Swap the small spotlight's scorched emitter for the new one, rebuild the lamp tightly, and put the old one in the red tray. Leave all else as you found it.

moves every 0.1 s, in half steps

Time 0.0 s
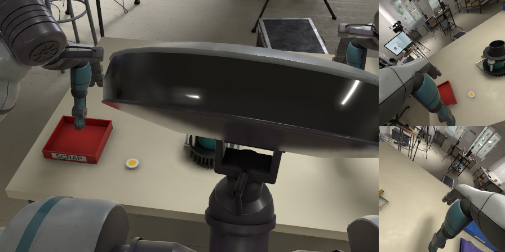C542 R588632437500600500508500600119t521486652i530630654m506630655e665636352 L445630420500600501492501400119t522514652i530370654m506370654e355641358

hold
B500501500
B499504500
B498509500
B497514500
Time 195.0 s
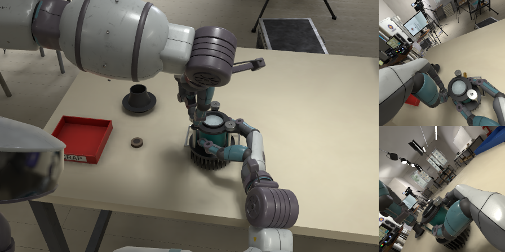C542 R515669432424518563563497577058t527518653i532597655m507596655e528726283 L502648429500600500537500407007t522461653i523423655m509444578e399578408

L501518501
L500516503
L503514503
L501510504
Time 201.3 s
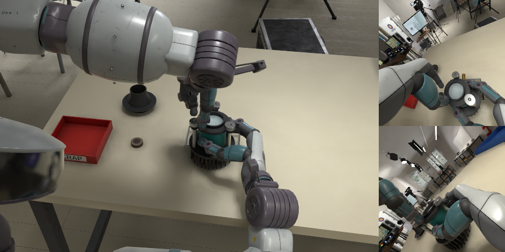C542 R515669432424518563563497577058t527518653i532597655m507596655e528727284 L503651433500600500538500407016t525470654i523421654m509446592e400581409

L462504496i500498500
L459506496t495492498e462496501
L475504489t495490498e479490498
L497502480t497489498
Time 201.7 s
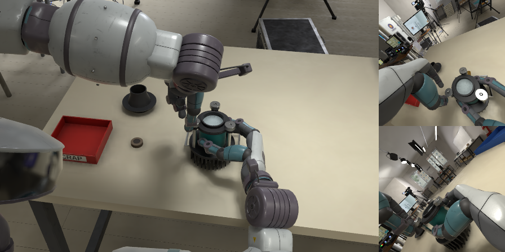C542 R515669432424518563563497577058t527518653i532597655m507596655e528727284 L496651430500600500538500407012t520465653i523419654m509446592e394580409

L510502482t500495499
L507504493t501501500
hold
Lt501503501
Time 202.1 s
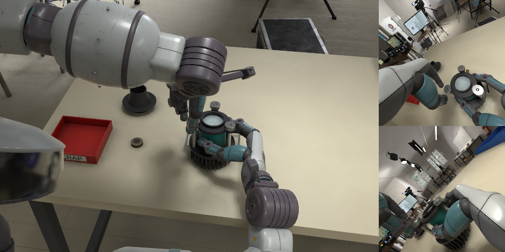C542 R515669432424518563563497577058t527518653i532597655m507596655e528727284 L497651428500600500538500407011t521464653i523419654m509446592e395580409

hold
L506502494
L510502479
L518502482
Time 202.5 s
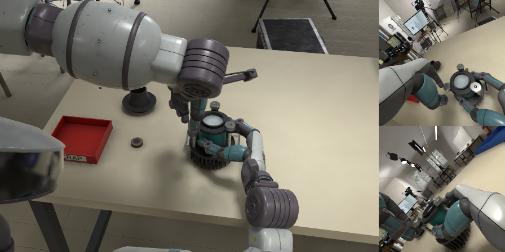C542 R515669432424518563563497577058t527518653i532597655m507596655e528727283 L499651425500600500538500407013t521465653i523419654m509446592e396580409

L527502502
L534504520
L541504521
L531504526i500505500e525500497
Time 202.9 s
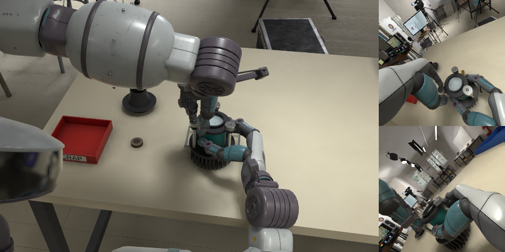C542 R515669432424518563563497577058t527518653i532597655m507596655e528727283 L505651428499600500538500408015t521466653i523414655m509446592e401581409

L507502544i501506500e494498500
L481502544i501507500e475500503
L467504521i500503499e466498503
L465504498i500500499
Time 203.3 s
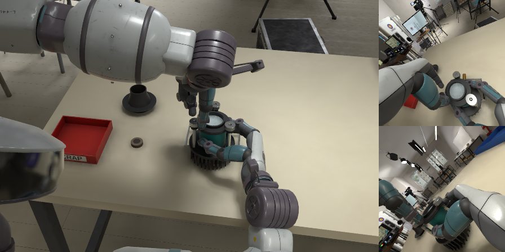C542 R515669432424518563563497577058t527518653i532597655m507596655e528727283 L502651432500600500538500407017t526471655i523421655m509446592e399580409

L459504496t496494499i500498500
L469504486t494491498
L495504460t495489497
L524504456t498491498
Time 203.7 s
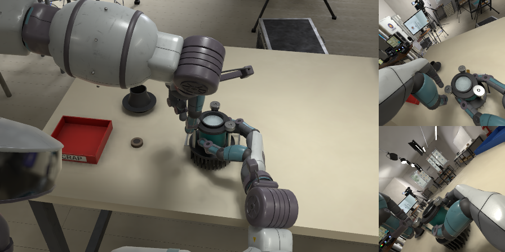C542 R515669432424518563563497577058t527518653i532597655m507596655e528727284 L498651426500600500538500407010t520463652i523419655m509446592e394580409

L535502485t501499500e534498497
L537502514t502502501e534500497
L538504521t502503501e534502497
L530504527i501505499e524504499
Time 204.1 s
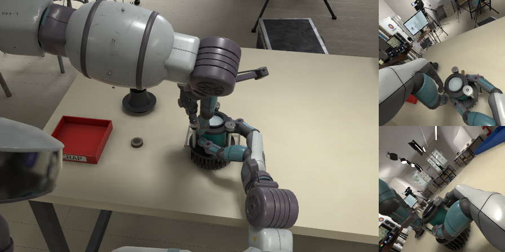C542 R515669432424518563563497577058t527518653i532597655m507596655e528727283 L504651428499600500538500407013t521464653i522415656m509446592e401580409

L507504544i501506498e500500500
L483502542t500501500i501506499
L469504520i500503499
L462502498i500499500
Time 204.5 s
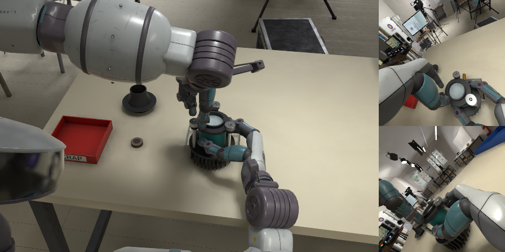C542 R515669432424518563563497577058t527518653i532597655m507596655e528727284 L502651433500600500538500407017t527471654i523421654m509446592e399580409

L458504494t495495499
L469504486t493491499i500498501
L496504462t495489498e499494499
L524504456e528496497
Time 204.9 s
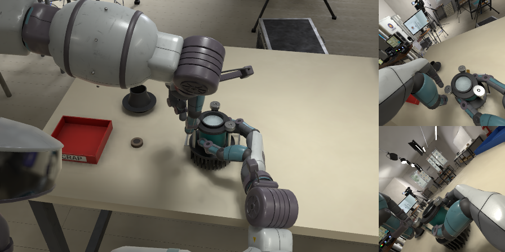C542 R515669432424518563563497577058t527518653i532597655m507596655e528727283 L498652427500600500538500407011t520464653i523418655m509446592e394580409

L535502485t501500500e534498497
L537502514e534500497
L538504521
L531504526t501502500i501505499
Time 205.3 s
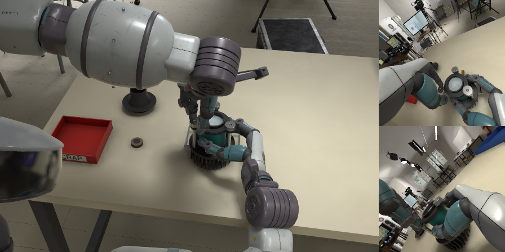C542 R515669432424518563563497577058t527518653i532597655m507596655e528726283 L505651428499600500538500407013t521464653i523415656m509446592e401580409

L505504542t501501500i501506499
L481502544i501506499
L469502520
L465502498i500499500e459492501
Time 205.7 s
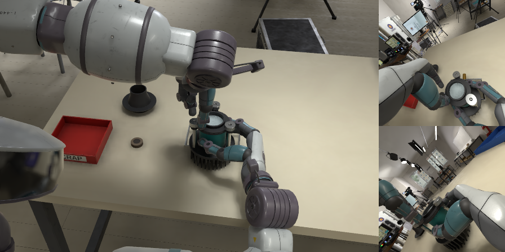C542 R515669432424518563563497577058t527518653i532597655m507596655e528726283 L502651432500600500538500407017t526471654i523420655m509446592e399581409

L459504496t496494499e460490500
L469504486t494491498
L496504462t495489498
L523504458t498491498
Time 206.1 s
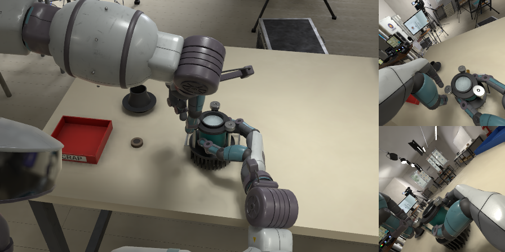C542 R515669432424518563563497577058t527518653i532597655m507596655e528727283 L498651427500600500538500407010t520463653i523419655m509446592e394580409

L535504485t501500500
L537502514
L540504520t501503501e534502497
L530504527i501505499e523498497
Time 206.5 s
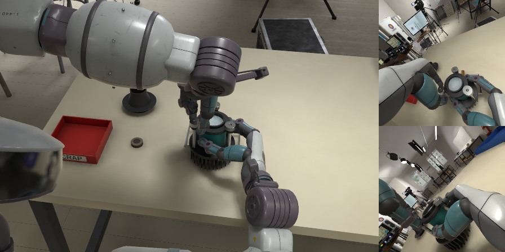C542 R515669432424518563563497577058t527518653i532597655m507596655e528727283 L505651428499600500538500407014t521464653i523414655m509446592e401580409

L505504542i501506499e500500500
L481502544i501507499
L469504520i500503500
L463502500i500499500
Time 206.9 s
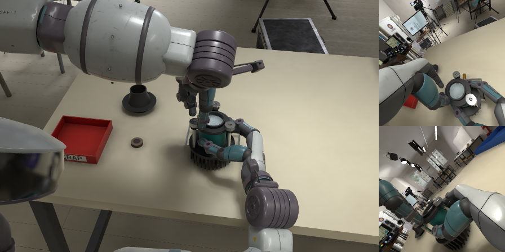C542 R515669432424518563563497577058t527518653i532597655m507596655e528727284 L502651432500600500538500407017t526471654i523421655m509446592e399580409

L459504496
L469504486t495491498
L496504462t496489498e503490497
L523504458t499492498
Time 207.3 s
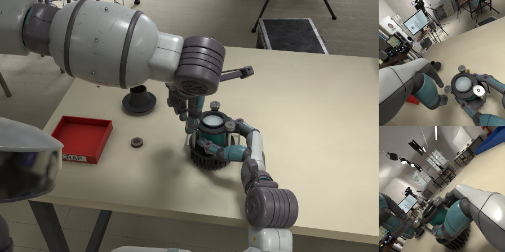C542 R515669432424518563563497577058t527518653i532597655m507596655e528727283 L498651427500600500538500407011t520463653i523419655m509446592e394580409

L535502485t501500500
L535504513
R500522506 L540504520t501503501
L532504527i501505500
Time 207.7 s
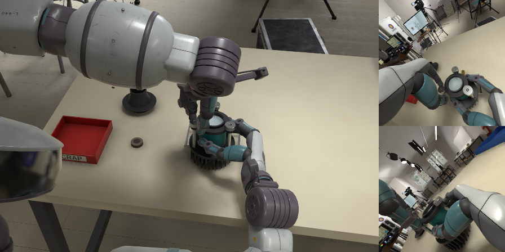C542 R515669432424518563563497577058t527518653i532597655m507596655e528726283 L505651428499600500538500408014t521465653i523414655m509446592e401580409

L507502544i500507499
L481502544i501507499e476496501
L467504521i500503499
L476504493500492500500i500499500
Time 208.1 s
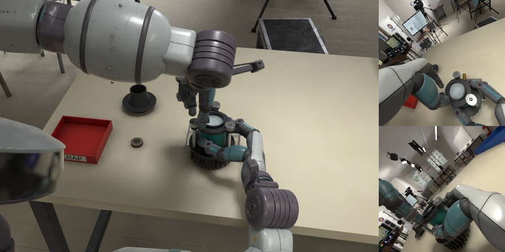C542 R515669432424518563563497577058t527518653i532597655m507596655e528727283 L502651432500600500538500407017t527471654i523421654m509446592e399580409

R501520504 L492504483500476500500t496494499
L503504486500474500500t493493498
L506504494501484501500t494493498i500499500
Lt497495498
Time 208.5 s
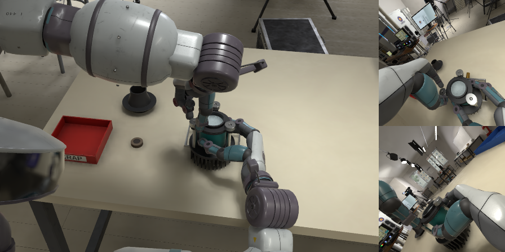C542 R515669432424518563563497577058t527518653i532597655m507596655e528727284 L502651430500600501550500414012t520465653i523419655m509446592e402581409

L501502501499500501500t498496499
L500502503
Lt501500500
L501504504500504500500t502502501i500504501
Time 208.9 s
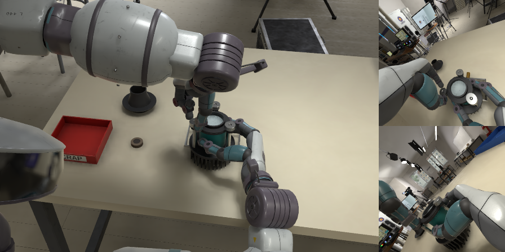C542 R515669432424518563563497577058t527518653i532597655m507596655e528727284 L502651430500600500550500413012t519465653i523419655m509446592e402581409

L501504504500508500500
L501504504500510500500i501505500
L501502504500510500500t501498500
L503502503500510500500t501491499i501508498m500500499
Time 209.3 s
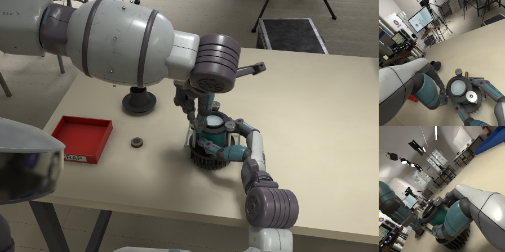C542 R515669432424518563563497577058t527518653i532597655m507596655e528727284 L502651430499600500544500410010t521465653i524424655m509446592e401581409

L503502503499510499500t502484496i502515495m500500496
L501502504499518499500t502478493i503521492
L501502504500526500500m500500496e475492500
L500502503500532500500i503521493m500500496
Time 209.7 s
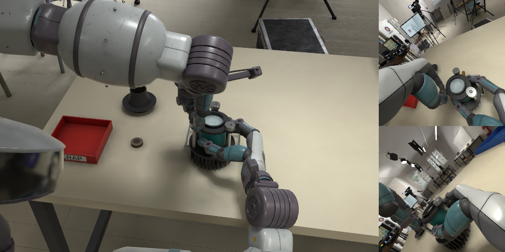C542 R515669432424518563563497577058t527518653i532597655m507596655e528727284 L502651430499600500531500405006t522463653i524426654m509446588e398580409

L500502503500532500500m500500496
L501502504500498500500t501480494i504521493m500500496
hold
Lm500500496
